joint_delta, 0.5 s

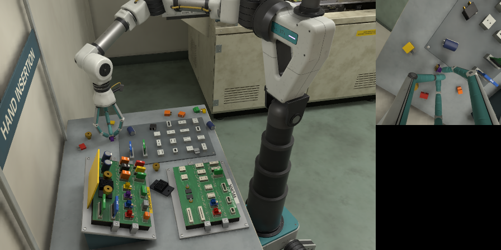R joints 92 54 -115 79 -85 67 122, 559 -339 34, 0 0 -100, 13 99 0, 20, tips 0 15 189, 15 9 200, -15 9 200. Torso joints 441. Base. Camera 758 748 892, -35 -71 -61, -89 45 -1

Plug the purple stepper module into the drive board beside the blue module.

R474491499483497477491501t500500500i500500500m500500500
